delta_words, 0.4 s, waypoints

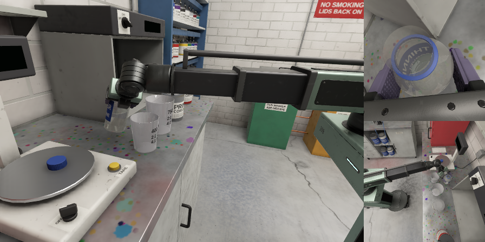R -199 204 629, -44 57 69, 90 26 35, 71. Base. Camera 343, 2 40 92, 100 -5 0

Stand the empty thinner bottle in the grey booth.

R right 14 up 12 near 9 tipnear 9 ccw 9 tipleft 16 close 10 B500500500
